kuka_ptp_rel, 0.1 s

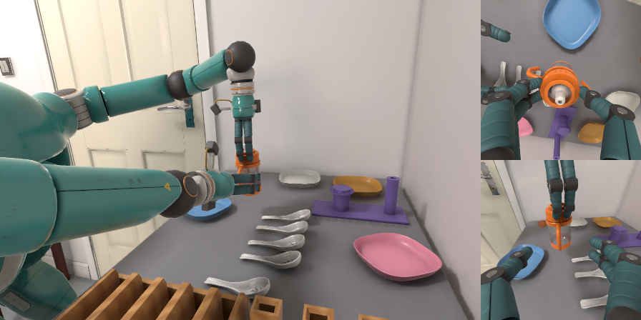R joints 106 66 -90 110 60 5 115, 557 35 144, 32 91 -26, 94 -33 1, 88, tips 0 -53 146, 12 51 146, -12 52 147. L joints 117 55 -66 80 95 -100 -42, 590 144 179, 2 -1 -100, 9 100 -1, 52, tips 0 35 145, 12 -35 146, -12 -35 146. Torso joints 363. Base. Camera 605 -570 368, -4 96 -28, 100 3 -5

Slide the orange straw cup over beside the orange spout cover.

R: GRIP(87.8)
L: GRIP(37.4)
SET_base({forward -0.4, left -1.7, turn_left 0.30})
